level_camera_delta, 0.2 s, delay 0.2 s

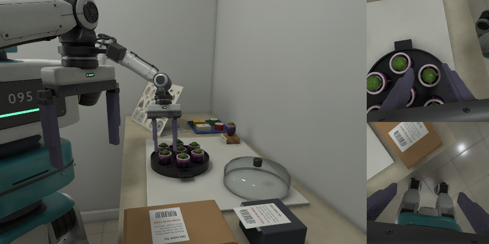R -191 197 467, 0 100 0, -52 0 -85, 128. L -60 354 853, 7 91 -41, -99 1 -15, 59. Base. Camera 455, 1 28 96, 100 -2 0

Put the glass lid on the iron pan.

R500500500 L516482494518546486481 B500500500
